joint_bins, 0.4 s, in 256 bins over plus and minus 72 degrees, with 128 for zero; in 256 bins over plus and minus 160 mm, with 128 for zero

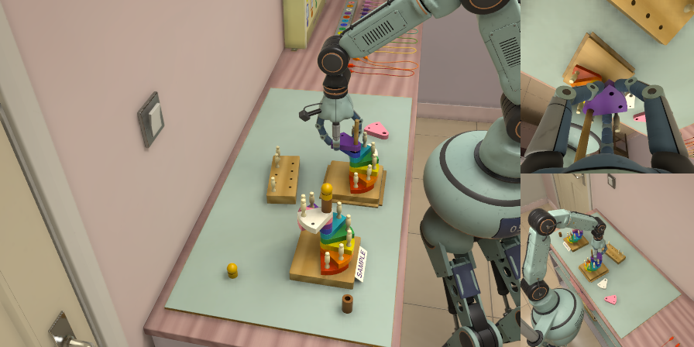R joints 120 26 107 10 54 80, -248 -406 148, 1 3 -100, -89 45 1, 43, tips 0 -13 146, 17 11 146, -47 27 146. Torso joints 205. Base. Camera 797 -948 978, -75 23 -62, 35 94 -7

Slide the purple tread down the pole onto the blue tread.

128 129 128 129 127 126 50 128 125 130 131 129 130 124 130 130 128 128 128 128
